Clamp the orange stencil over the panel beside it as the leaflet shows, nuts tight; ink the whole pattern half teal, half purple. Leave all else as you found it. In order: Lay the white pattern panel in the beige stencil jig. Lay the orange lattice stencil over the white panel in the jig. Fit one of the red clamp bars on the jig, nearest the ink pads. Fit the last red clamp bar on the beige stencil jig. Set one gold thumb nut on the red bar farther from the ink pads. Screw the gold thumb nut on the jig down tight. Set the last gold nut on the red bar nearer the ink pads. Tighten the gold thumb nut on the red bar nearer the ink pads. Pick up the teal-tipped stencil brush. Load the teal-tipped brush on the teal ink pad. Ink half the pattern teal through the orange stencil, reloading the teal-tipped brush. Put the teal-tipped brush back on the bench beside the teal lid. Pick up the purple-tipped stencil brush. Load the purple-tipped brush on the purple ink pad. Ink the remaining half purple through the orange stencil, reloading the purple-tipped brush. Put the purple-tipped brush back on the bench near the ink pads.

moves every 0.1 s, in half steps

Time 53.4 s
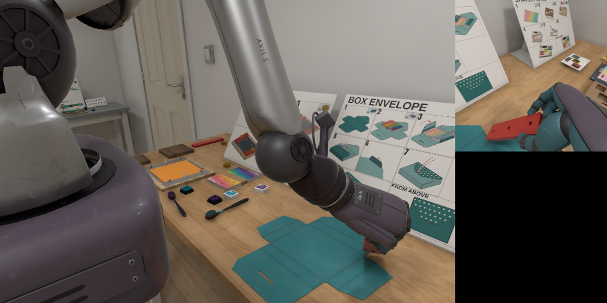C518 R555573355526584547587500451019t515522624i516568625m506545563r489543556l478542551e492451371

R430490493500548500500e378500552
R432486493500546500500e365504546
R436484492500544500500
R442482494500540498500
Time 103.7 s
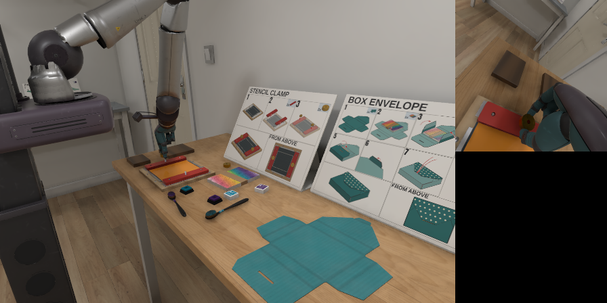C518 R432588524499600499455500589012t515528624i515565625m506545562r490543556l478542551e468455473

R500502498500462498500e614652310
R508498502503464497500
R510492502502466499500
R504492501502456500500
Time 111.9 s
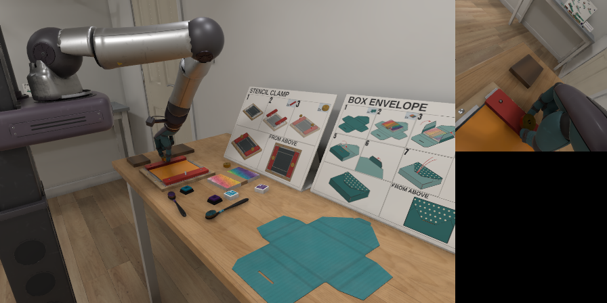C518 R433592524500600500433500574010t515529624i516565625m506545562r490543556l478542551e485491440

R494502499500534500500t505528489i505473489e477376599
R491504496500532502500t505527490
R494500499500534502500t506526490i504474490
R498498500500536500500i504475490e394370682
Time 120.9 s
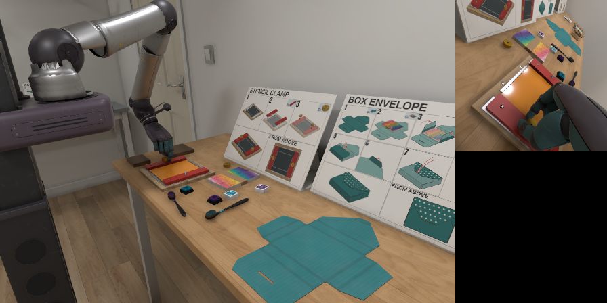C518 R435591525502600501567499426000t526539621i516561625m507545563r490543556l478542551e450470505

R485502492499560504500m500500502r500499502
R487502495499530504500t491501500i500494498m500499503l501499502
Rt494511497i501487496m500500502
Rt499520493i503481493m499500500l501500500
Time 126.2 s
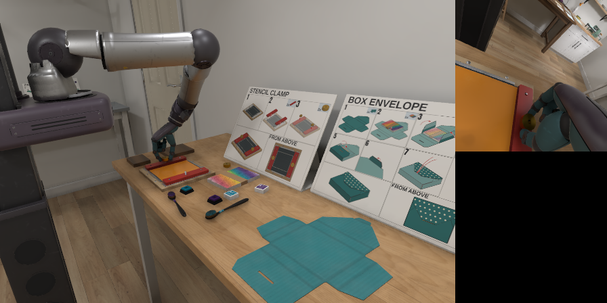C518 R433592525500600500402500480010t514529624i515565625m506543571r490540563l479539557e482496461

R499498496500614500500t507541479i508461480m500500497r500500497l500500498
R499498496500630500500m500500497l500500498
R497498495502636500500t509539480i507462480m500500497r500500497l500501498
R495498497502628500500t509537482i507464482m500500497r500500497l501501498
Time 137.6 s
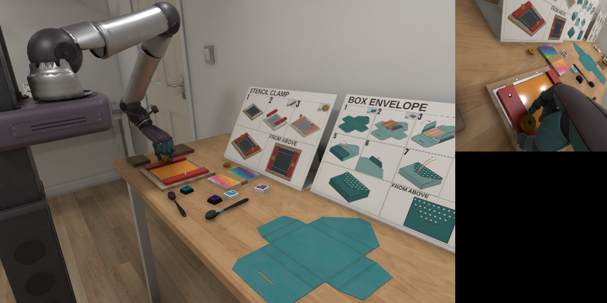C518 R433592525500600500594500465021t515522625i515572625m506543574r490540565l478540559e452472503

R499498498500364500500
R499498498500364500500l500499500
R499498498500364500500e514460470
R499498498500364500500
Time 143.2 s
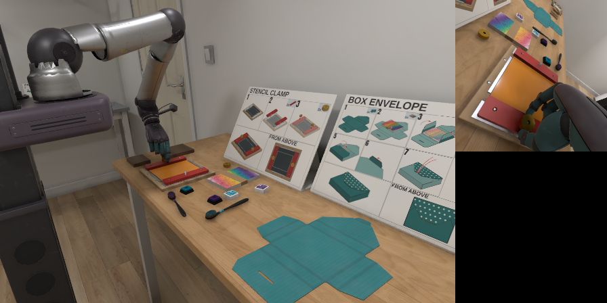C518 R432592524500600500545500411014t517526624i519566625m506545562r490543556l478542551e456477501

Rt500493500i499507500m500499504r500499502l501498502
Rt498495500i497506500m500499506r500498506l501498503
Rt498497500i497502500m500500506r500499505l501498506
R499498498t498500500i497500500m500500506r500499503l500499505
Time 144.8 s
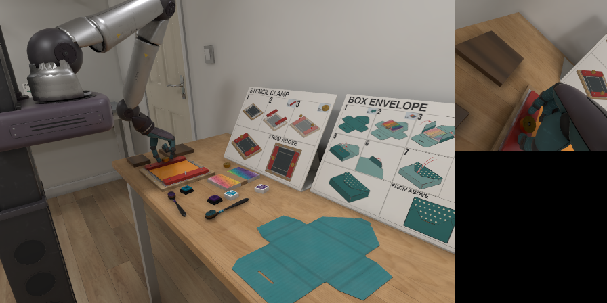C518 R433592525500600500574500567022t515521624i515572625m506544574r490540566l478539559e452461499

R497498497502366500500
R499498498502366500500e568484410
R499500496500370500500e593504377
R501500494500372500500
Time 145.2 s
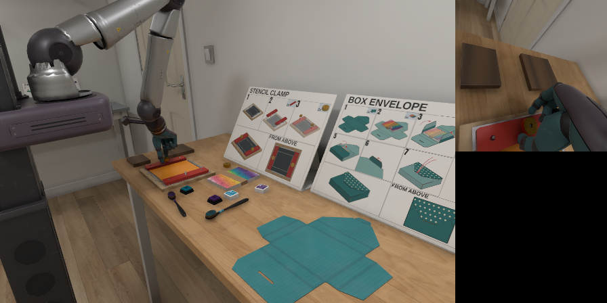C518 R431592525499600500502500600022t515521624i515572625m506544574r490540566l478539559e463458485

R503500495502378500500
R512500495502388499500e616622300
R519500499503396497500e590654323
R516496502502392499500e556658376
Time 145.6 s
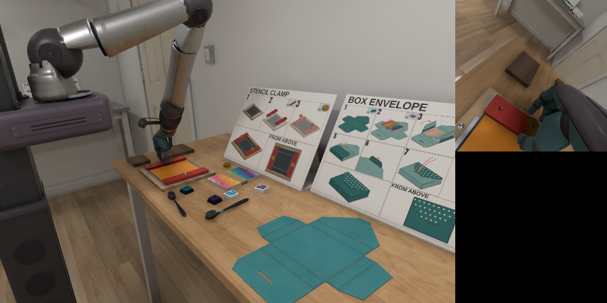C518 R431593524501600499436501577022t515521624i515572625m506544574r490540566l478539559e481474456

R509494504502384500500t500502500i500498500e525634449
R503494503501390502500t500511500i501488500e507596504
R500496500500406502500i500489500
R499498498500438502500t500505499i500494498
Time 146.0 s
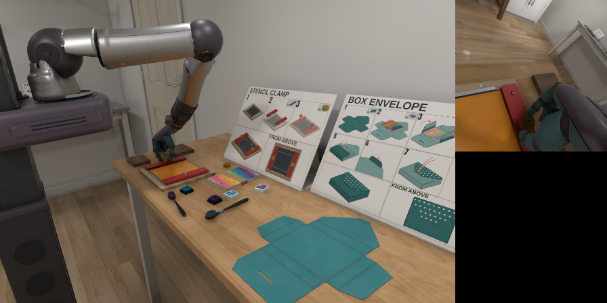C518 R433592525501600501403500523014t515527625i514568626m507544574r490540566l478539559e484492452

R497498495498468501500t501516494i503481493m500500498r500501498l501500498
Rt503531487i506467485m500500497r500500497
Rt505539481i508463480m500500497l501500497
Rt506537482m500500497r500500497
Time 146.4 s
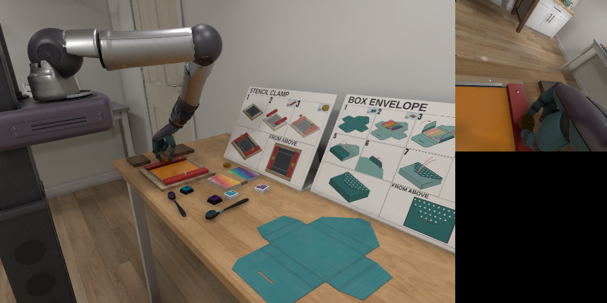C518 R433592525500600500400500509010t513530623i516564624m507544571r491540563l479539557e484494455

Rt508539481i507462480m500500497r500500497l500500498
Rt509539481m500500497l500500498
Rm500500497r500500497l500501498
R499498496500516500500
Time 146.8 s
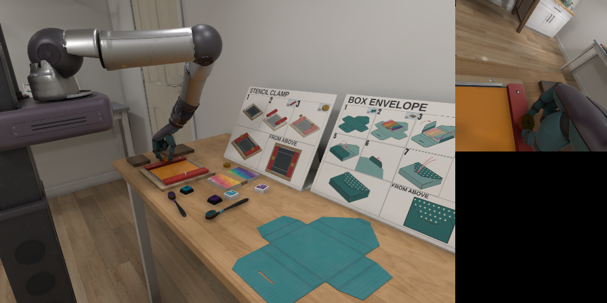C518 R433592525500600500400500509009t512530623i515564624m507544568r491540560l479539554e484494455

R500498494500540500500m500500497r499500497l500501498
R498498493500576500500
R498498493500606500500m500500497r500501498l500501498
R496498493500622500500
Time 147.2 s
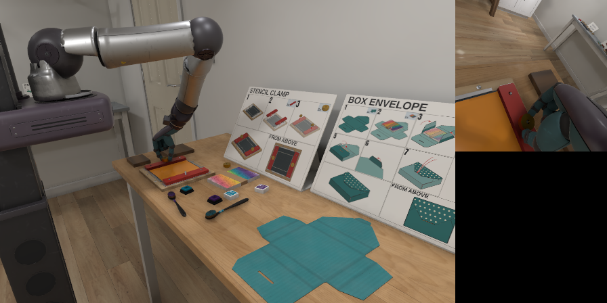C518 R433592525501600500410501544009t512530623i515564624m507544565r490540558l478541552e485488449

R493498494500620502500t511539480m500501498
R491498496501618504500r499501499l500501499
R493496496501622504500e403370673
R495496497502630500500t515540480i508464481r499502499e395412672
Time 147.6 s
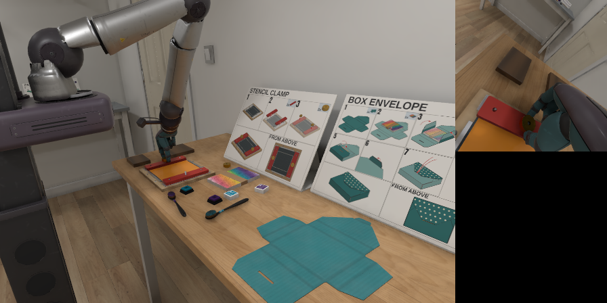C518 R432592525498600500461500592010t507529623i516562624m507545563r490541556l478542551e476465467

R499496498500636498500
R499496496499638496500t513540481i507465481
R499496496499640496500
R499498496499640496500e440528590
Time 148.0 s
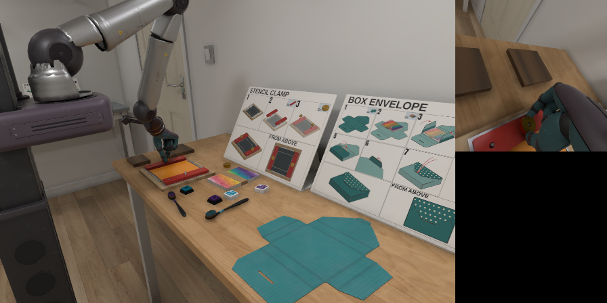C518 R433592525498600501540500592008t502530622i516561624m507545563r490543556l478542551e461461489

R500496494499640498500
R498496491499640498500t520538483
R496496491498640500500e475542543
R494496490498640500500t522537484i506467482e491546529
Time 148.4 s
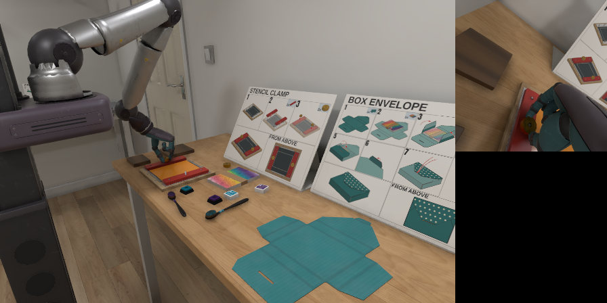C518 R433593525500600501595500533006t500531621i517560624m507545563r490543556l478542551e454468500

R494496492498640500500e502550517
R493496494498640500500t522535484i506468482e508550508
R493496496498640501500t521534485i505468483e517550498
R493496496500634502500t520532486i506469484e523546489
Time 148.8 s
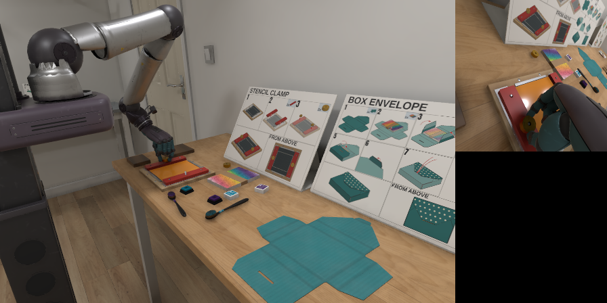C518 R433593524500600501592500461007t503531622i516562624m507545563r490543556l478542551e456476501

R494496499500614502500t519532487e524540485
R494496499500588500500t519532486
R496496501500554500500t520533485i506467483
Rt517530487i506468484
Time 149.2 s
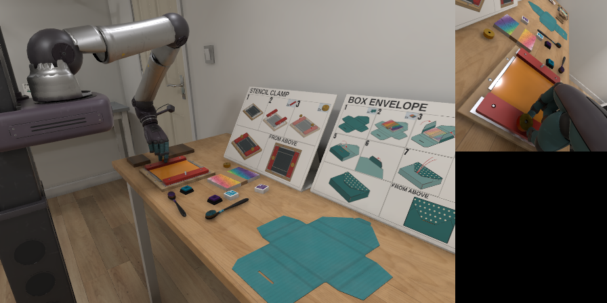C518 R431593523499600500549500413000t507539620i516561624m507545563r490543556l478542551e459482499

R510496509500510498500t511525488i506469484
hold
hold
R500500500500500500500t508511495i506469484
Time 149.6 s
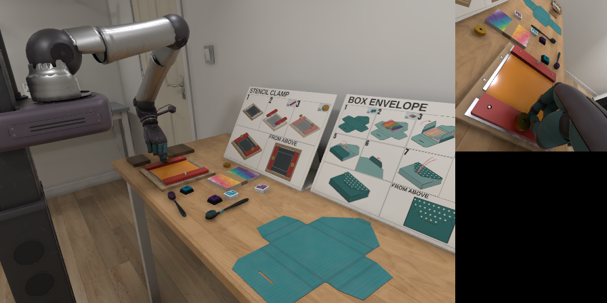C518 R431593522499600499545500411000t510554614i516558623m507545562r490543556l478542551e460482499

Rt508509497
Rt507509496i506469484
Rt507511495
Rt508512494i506470484
Rt508512494
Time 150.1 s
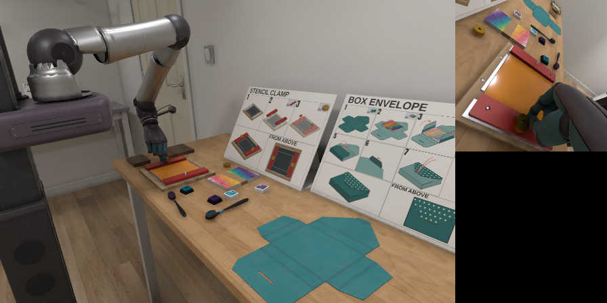C518 R431593522498600498545499411000t510554616i517555624m507545563r490543556l478542551e460482499

Rt507506497i505476488m500500501r500500501l500499501
Rt505488504i501495498m500500502r501497503
Rt503471507i500513502m500497508r500498505l501497506
Rt502468507i499518503m499499506r500498508l501498505
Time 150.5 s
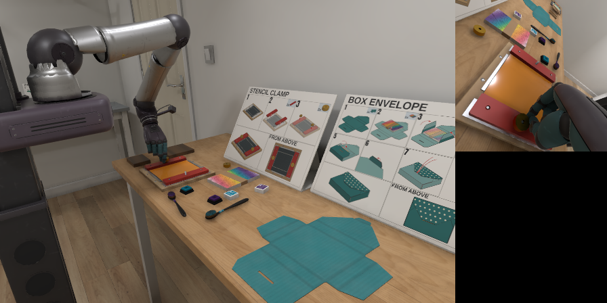C518 R431593522498600498546499411000t510551615i517559624m507543568r490540560l478539554e460482499

Rt503463508i499520503m499500505
Rt505459508i499512501m500500502r500500504l500500502
Rt507457508i500502500m500500502r500500502l500500502
Rt510454507i500498499m500500504
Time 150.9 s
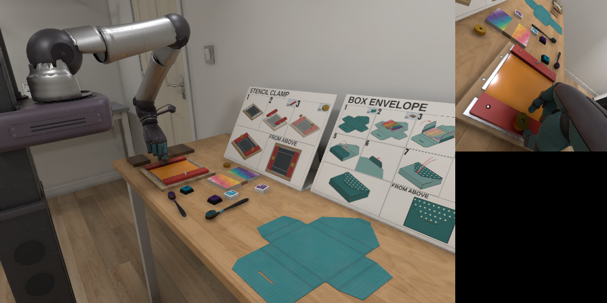C518 R430593523498600500546501411027t514517624i516575627m506543571r490540565l478539558e460482499

R503502505t511471502i500497499r500500501l501500502
Rt501505500
Rt498517501i499498499
Rt497517501
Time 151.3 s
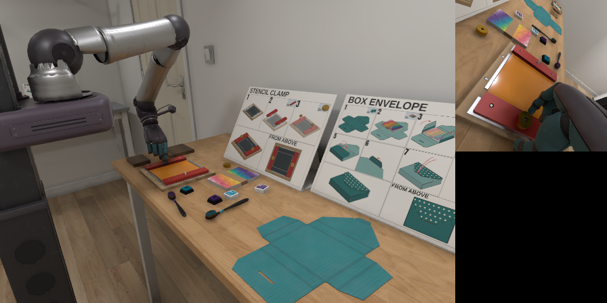C518 R431593523499600499546500411028t517515625i515572625m506544574r490540566l479539559e459482499

Rt497510500
hold
hold
hold
R504496501502484499500
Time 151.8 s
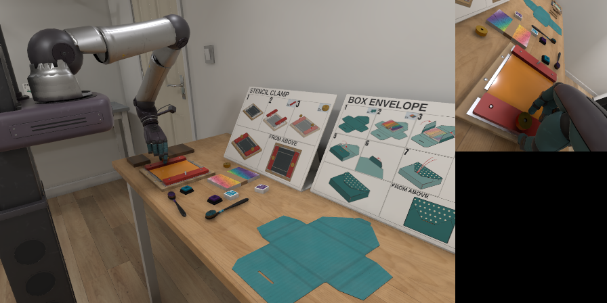C518 R431593523499600499545499411022t515521624i515572625m506544574r490540566l479539559e459482499

R511494507502460499500
R513494507502426499500
R507496504502396499500
R502498500500376498500
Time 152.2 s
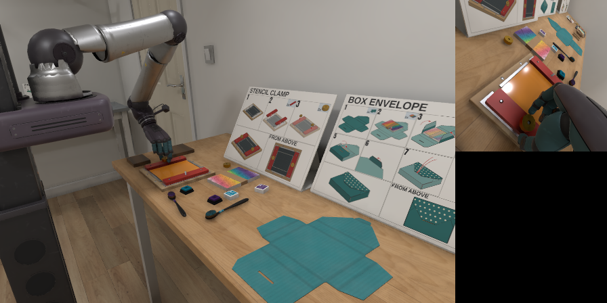C518 R433592524500600500575500434022t515521624i515572625m506544574r490540566l479539559e457478501

R500498498500366498500
R499498498500364500500e486452497
R499498498500364500500
R499498498500364500500
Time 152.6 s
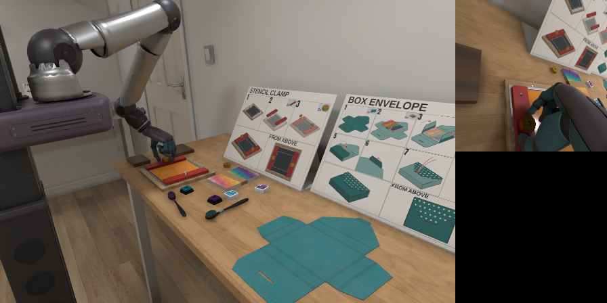C518 R433592525500600500600500509022t515521624i515572625m506544574r490540566l479539559e454469501

R499498498500364498500t500502500i500498500e517458467
R498498500500364500500t501508499i501492499m500500498r500501498l500500499
R496498499502364500500t501500500i500501500m500500499r500500499
R499498498502364500500t500498500i500502500m500500501r500500501l500500501
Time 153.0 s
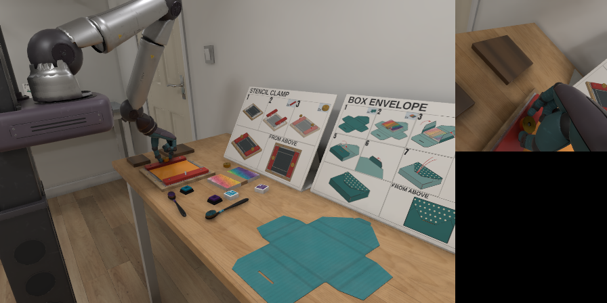C518 R433592525500600500560500580016t516525624i516568625m506544573r490540565l479539559e457462494

R499498496502362500500t499496500r500500501l500500501e563478406
R499498496502364500500t499498500
R500498494502366500500
R503500495500374500500
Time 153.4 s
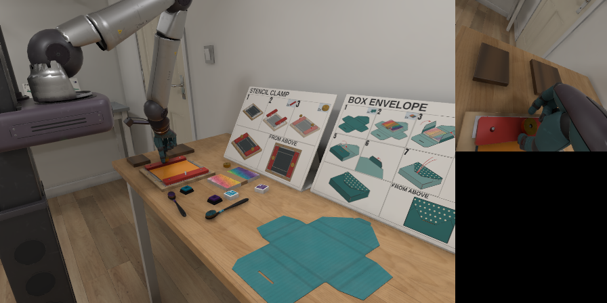C518 R431592525499600500482500598022t515521624i515572625m506544574r490540566l479539560e468460478

R512502495500386498500e610626307
R519500499501396496500e586654330
R516494502502392500500e555652380
R509494504501384502500t500504500i500498500
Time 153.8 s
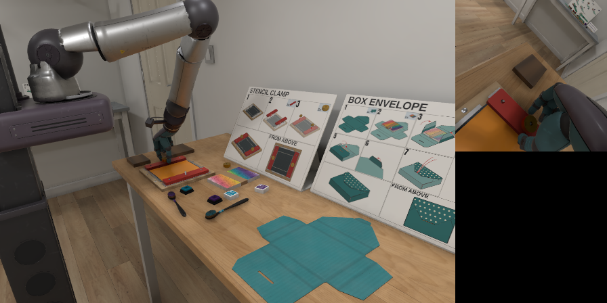C518 R432593524501600499424502565022t515521624i515572625m506544574r490540566l479539560e484481451

R503496503501390502500t500512500i500490500
R498498500501408502500i500490500
R498498500500440502500t501506499i501494499m500500499
R499498496t501517493i503481493m500500497r500500497l500500498
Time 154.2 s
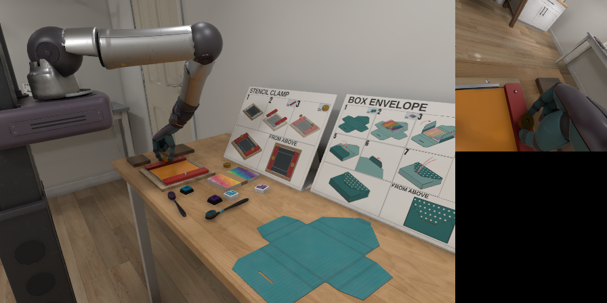C518 R433592525500600501401500513013t515528625i514570626m506543574r490540566l479539560e484494453

Rt503531486i506466485l501500497
Rt505538481i507463481m500500497r500500497
Rm500500497r500500497l501501497
Rt507539481i507461480m500500497r500500497
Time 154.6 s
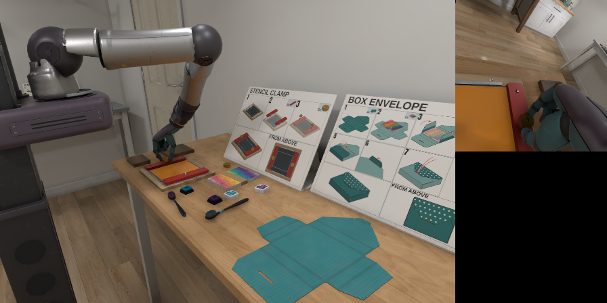C518 R433592525500600501400500509008t514531623i516565625m506544570r490540563l479539556e484494455

Rm500500497r500500497l500500498
Rm500500497r500500497l500500498
R498498493500520500500
R498498493500544500500t508538480m500500497r500501497l500501498
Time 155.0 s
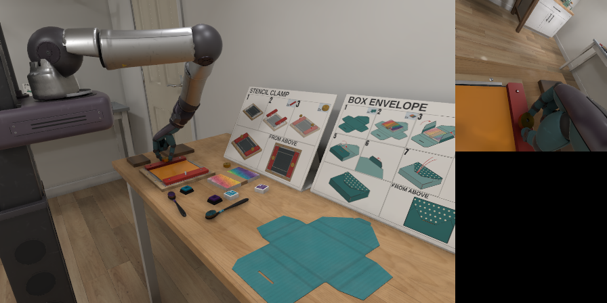C518 R433592525500600501401500511008t514532623i515565624m506544567r490540559l479540554e484494454

R498498493500578500500
R497498495498608500500m500500497l500501498
R495498495500622500500
R493498494500622502500t515537481m500501498r500501499l500501499
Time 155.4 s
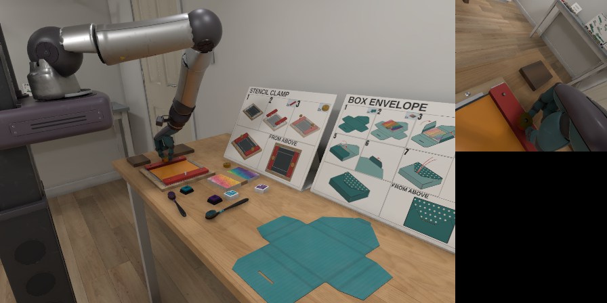C518 R434592526501600500421501561001t507537621i515562624m507544563r490541557l478541551e484483450

R489498487501618504500t513533483i507465481e429348641
R490496481499622504500t510518491i507469482r499501499e406374668
R501494482500630500500t508507498i505476488r499501499e400418660
R516496487500636498500t507504500i503481491
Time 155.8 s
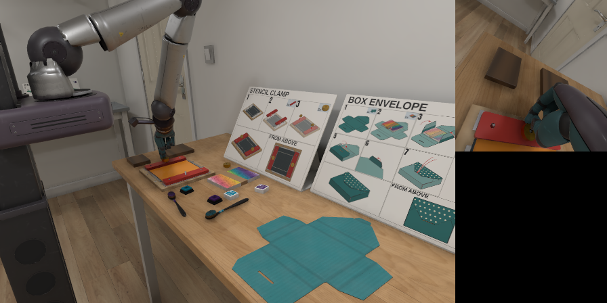C518 R430592526498600500481499598000t510556614i518551621m507545562r490542556l478542551e471462476

R519498488499640496500t504478510i498510504m500498512r500498510l501497509
R520500485497632495500
R517502484497590495500t504478509
Rt504479509m500501503l500500502
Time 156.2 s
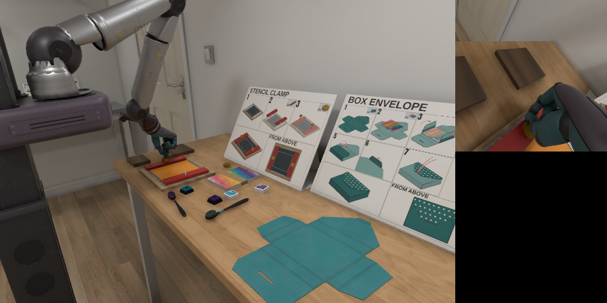C518 R432591527499600501551499586000t513554616i517560625m507543573r490540565l479539559e460461492

R499498498500494500500t503477509m500500501
Rt499473509
Rt498470509i500498500
Rt500468508
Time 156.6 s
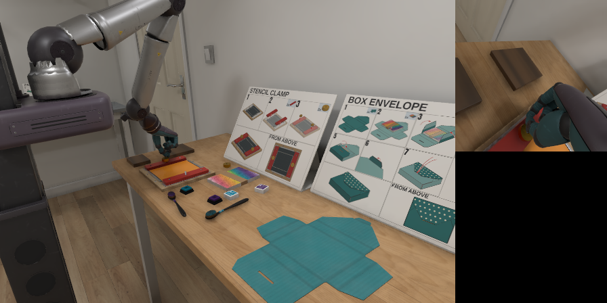C518 R433590528499600502549498587000t515549619i516561625m507543574r490540566l478539560e459460492

R494504490500500502500t500466508
R499498498500500500500t501464508
Rt501462507
Rt502462506
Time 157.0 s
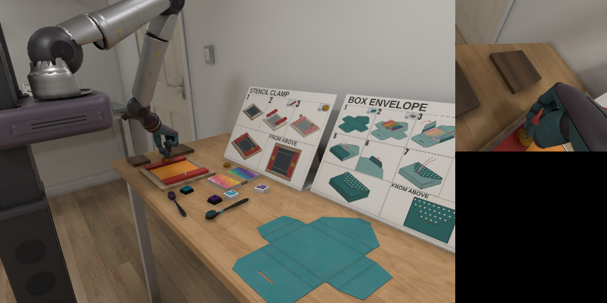C518 R433590529500600503548497587000t514542622i516560625m507543574r490540566l478539560e459459492

Rt503463504
Rt503462504
R492506483t503462504
Rt503461503
Rt504461503
Rt504454501i499507500
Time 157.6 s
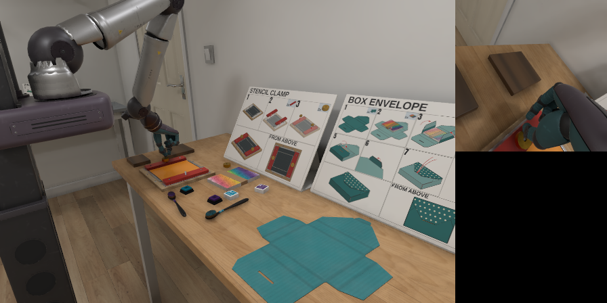C518 R434589530501600503548497588000t515539623i516561625m507543574r490540566l478539560e459459492

Rt505450499i499512500
Rt505450499
Rt504463497i500506500
Rt499507500
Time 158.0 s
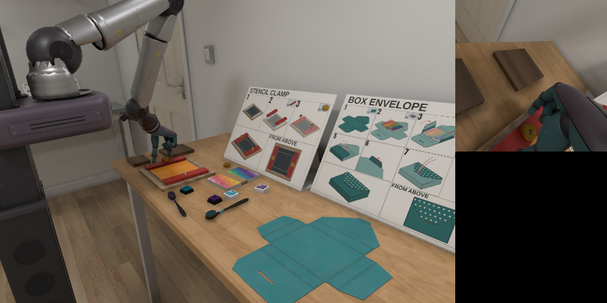C518 R432591528499600502548499588052t520491623i515572626m507543574r490540566l478539560e459460492

Rt497526502
Rt497527501
Rt497516499
Rt498507499
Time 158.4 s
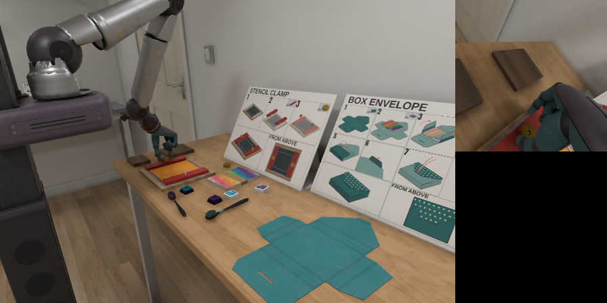C518 R432590528499600502549499587024t516519625i515572626m507543574r490540566l478539560e459460492

Rt498504500
Rt498504500
hold
R501500496t498505499
R497506487500500500500
R494512476498500501500t498505499
R495512472496500501500t498505499
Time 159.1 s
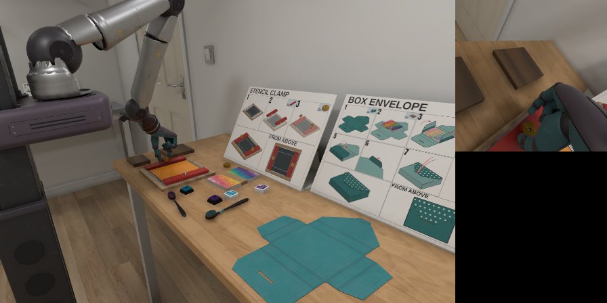C518 R432591526499600501549499587020t515522624i515572626m507543574r490540566l478539560e459461492

R498510477t499502500
R500506485t501499500
Rt501497501
R500502494
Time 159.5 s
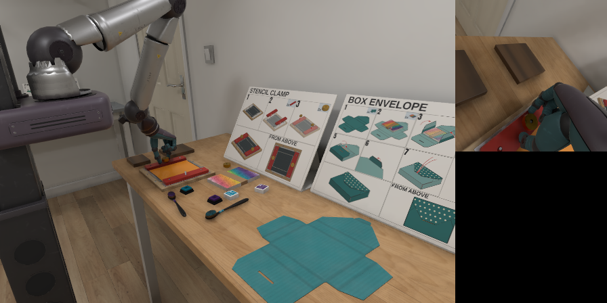C518 R431592524499600500549500587021t515522624i516573626m507543574r490540566l478539560e460462492

Rt500506500i499492500
Rt500511500i500488500
Rt500502500i500494500
Rt502516495i503482494m500500498r500500498l500501498
